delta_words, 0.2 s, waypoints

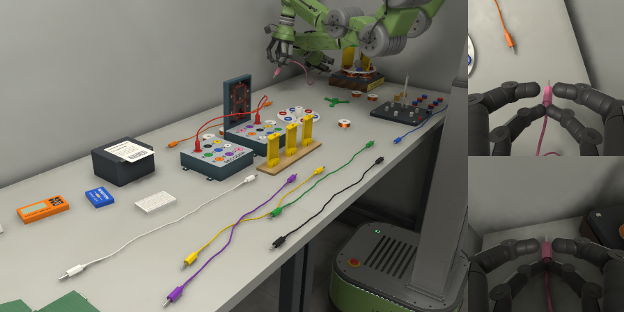R 422 513 2008, 67 53 51, 61 0 -79, 12, tips 18 -14 131, 18 14 130, -18 7 144, -18 -7 144. L 170 431 1717, -18 98 -10, -47 1 88, 12, tips 18 14 131, 18 -14 130, -18 -7 144, -18 7 144. Base. Camera 560, 0 43 90, 100 0 0

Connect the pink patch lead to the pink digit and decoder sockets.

R right 2 up 40 away 1 tipnear 4 tipleft 5t500500499i500500500m500492496r500508496 L up 18 near 1 tipaway 0 open 1t500501499i500500500m500508497r500492496 B500500500
